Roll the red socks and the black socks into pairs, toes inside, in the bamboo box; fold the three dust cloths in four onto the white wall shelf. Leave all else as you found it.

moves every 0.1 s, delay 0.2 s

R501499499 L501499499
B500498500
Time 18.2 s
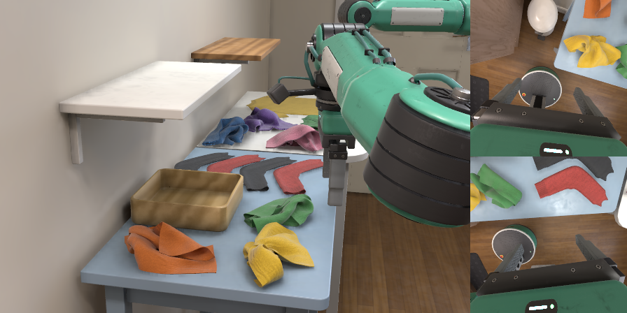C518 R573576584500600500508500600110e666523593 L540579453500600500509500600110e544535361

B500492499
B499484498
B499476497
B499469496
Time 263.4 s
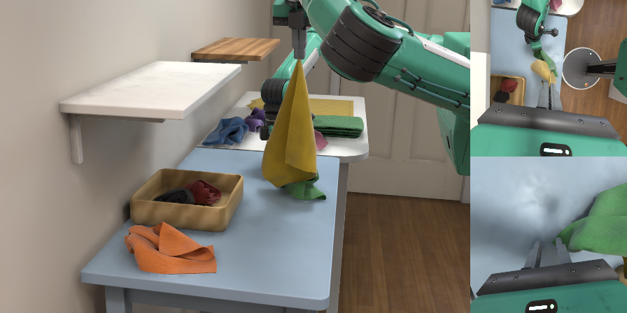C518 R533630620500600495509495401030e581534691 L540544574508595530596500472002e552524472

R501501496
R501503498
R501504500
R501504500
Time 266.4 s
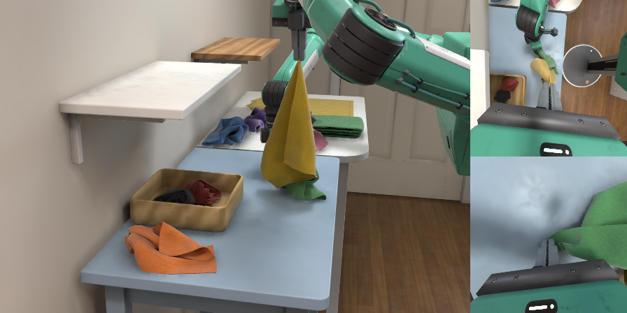C518 R533630619500600496507496400002e581533691 L539545569509596528594501466002e554526469

R505492504498504500500 L497503478498506501500e504508488
R505493505498504500500 L497503478498506501500e505507488
R505493505498505500500 L498504478498507501500e505507488
R506494506497505500500 L498503478498507501500
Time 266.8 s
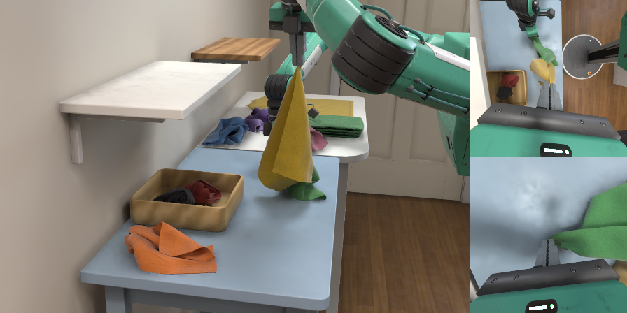C518 R535626621500600493501493400002e584532695 L537546558510597524590501456002e556528463

R506493507497505500500 L497503478498506501500
R506494507498505500500 L497503478498506501500
R506494507498505500500 L497503478498507501500
R507495508498505500500 L497503478498507502500
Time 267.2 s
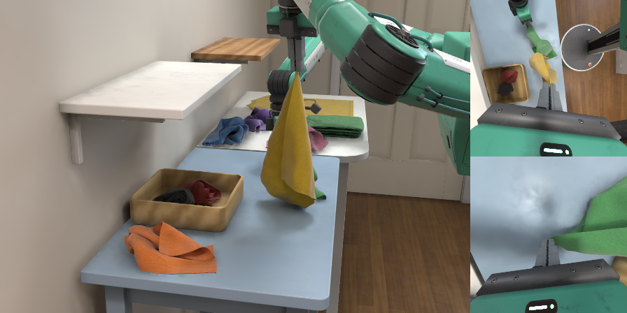C518 R537623624499599489494489401002e588531699 L536548548511597520585501448002e559531457

R507496509498505500500 L497503478497506502500
R507497509498505500500 L498503478497506501500
R508497510497505500500 L497503478498507501500e508504489
R508498511497505500500 L497503478498507501500
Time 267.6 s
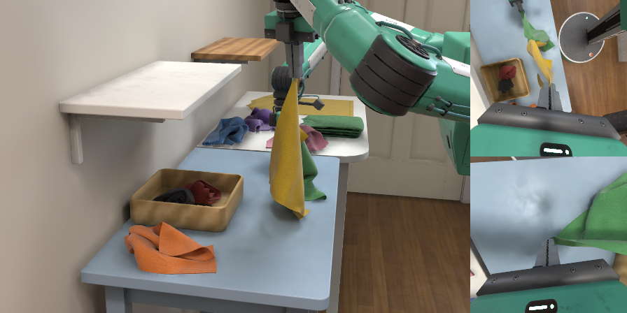C518 R539622627498599487487487402002e592530704 L534550540511598517581501441002e562534453

R508499510498505500500e510498509 L497501478498506501500
R505500507e505498504 L499500486
R503499502500501500500 L500500495500501500495
hold
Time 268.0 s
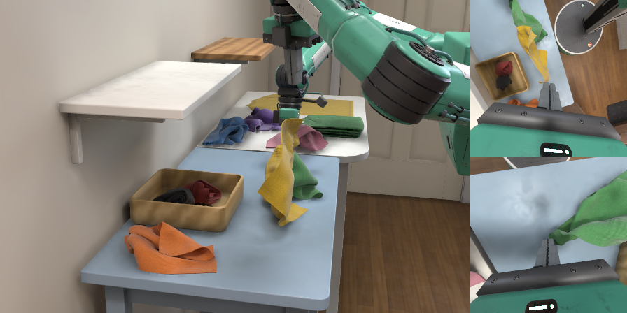C518 R542621631497599483480483403002e597530708 L533551531511598514575501434001e565536448

hold
hold
hold
hold
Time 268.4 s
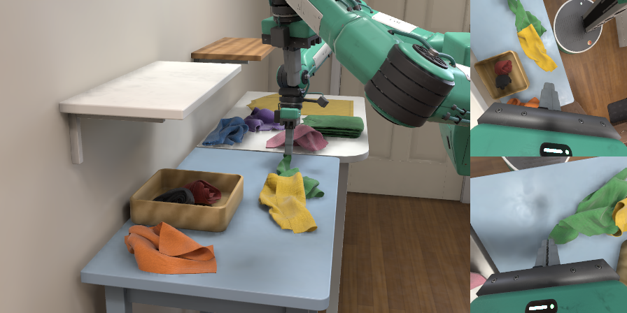C518 R542621631497599483480483404002e597530708 L532551531511598514575501433000e565536448

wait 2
R503489502501503500500
R505479503501507500500
R505474503501508500500
R505474503501508500500
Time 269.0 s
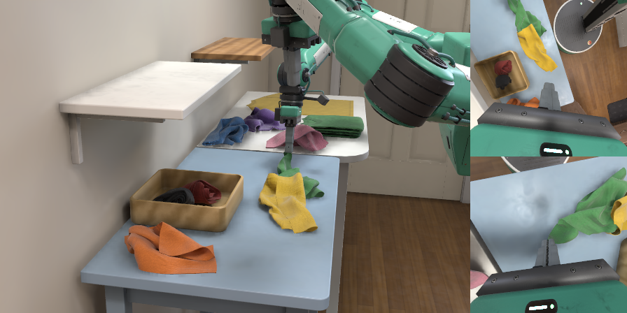C518 R543617631496599484475484404002e598527708 L532551531511598514575500433000e565536448

R506474503501508499500
R506473503501508499500
R506473502501508498500
R506472501501509497500e506484496
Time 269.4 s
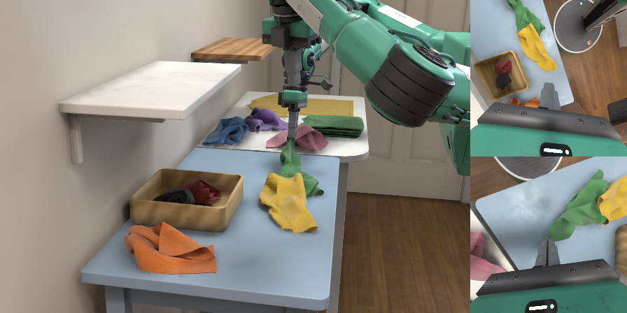C518 R545606633495599486464485408002e603522709 L532551531511598514575500433000e565536448

R506472501501510496500e505484495
R506471501501510496500e506485496
R506471501500510496500
R506471501500510496500
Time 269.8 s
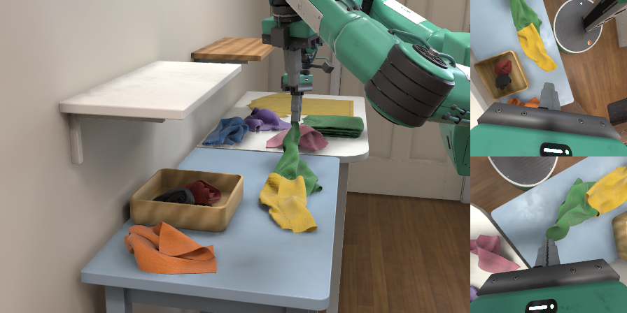C518 R547595633498599488451489414002e606515708 L532551531511598514575501433000e565536448

R506471501501509496500
R506470501501509496500
R506469501500510496500
R507470501500510496500
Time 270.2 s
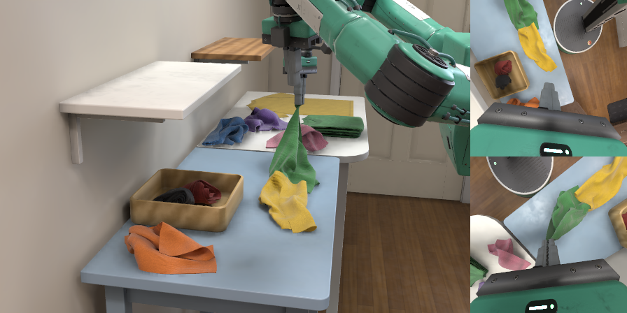C518 R549582633502599489438493422002e609509708 L532551531511598514575500433000e565536448

R507470500501509496500e506485494
R506468500501510496500e506484493
R506468500500510496500e506486494
R506471500500509496500
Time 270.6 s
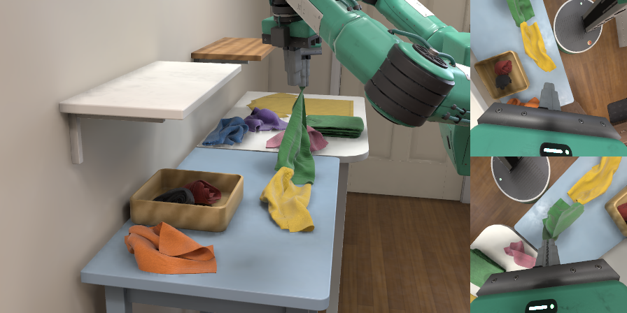C518 R551568633506599489426497433002e613503706 L532551531511598514575501433000e565536448

R504480500
R503493500500502499500
R501499501
R501500501
